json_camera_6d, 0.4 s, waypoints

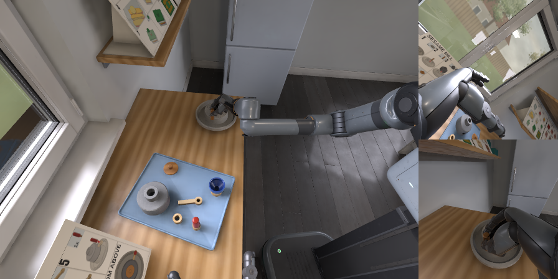R 18 -121 919, -60 41 68, 10 -81 58, 9, tips 17 34 123, 25 61 124, 6 59 124, -14 43 57. L 6 200 326, -24 -80 55, 97 -18 16, 96, tips 17 13 122, 29 -106 124, 6 -107 125, -18 -107 121. Camera 1653, 1 -61 -79
{"right": {"position": [0.018, -0.121, 0.919], "rotation": [-0.790, -0.419, -0.448, 0.102, -0.810, 0.578], "gripper": 0.009, "thumb": [0.017, 0.034, 0.123], "index": [0.025, 0.061, 0.124], "middle": [0.006, 0.059, 0.124], "ring": [-0.014, 0.043, 0.057]}, "left": {"position": [0.006, 0.200, 0.326], "rotation": [0.029, -0.575, -0.818, 0.971, -0.179, 0.161], "gripper": 0.096, "thumb": [0.017, 0.013, 0.122], "index": [0.029, -0.106, 0.124], "middle": [0.006, -0.107, 0.125], "ring": [-0.018, -0.107, 0.121]}}

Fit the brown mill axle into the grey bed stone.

{"right": {"position": [0.039, -0.176, 0.965], "rotation": [-0.778, -0.497, -0.384, 0.237, -0.798, 0.554], "gripper": 0.000, "thumb": [0.018, 0.044, 0.120], "index": [0.025, 0.056, 0.122], "middle": [0.006, 0.053, 0.121], "ring": [-0.013, 0.042, 0.056]}, "left": {"position": [0.006, 0.200, 0.326], "rotation": [0.030, -0.575, -0.818, 0.970, -0.179, 0.162], "gripper": 0.096, "thumb": [0.017, 0.013, 0.122], "index": [0.029, -0.106, 0.124], "middle": [0.006, -0.107, 0.125], "ring": [-0.018, -0.107, 0.121]}}
